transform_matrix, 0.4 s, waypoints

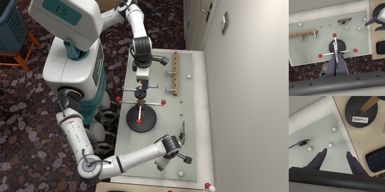R 493 -387 158, 0 0 -100, -56 -83 0, 76. L 381 -106 386, 5 0 -100, -3 -100 0, 7. Base. Camera 414 -648 1235, -4 50 -87, 100 6 0
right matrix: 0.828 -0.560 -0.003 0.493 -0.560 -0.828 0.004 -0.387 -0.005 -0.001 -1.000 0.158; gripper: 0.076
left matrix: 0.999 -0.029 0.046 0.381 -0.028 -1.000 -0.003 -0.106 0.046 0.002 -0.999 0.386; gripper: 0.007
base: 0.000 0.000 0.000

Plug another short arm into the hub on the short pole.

right matrix: 0.828 -0.561 -0.003 0.493 -0.561 -0.828 0.004 -0.388 -0.005 -0.002 -1.000 0.159
left matrix: 0.998 -0.027 0.048 0.382 -0.027 -1.000 -0.001 -0.106 0.048 0.000 -0.999 0.379; gripper: 0.000
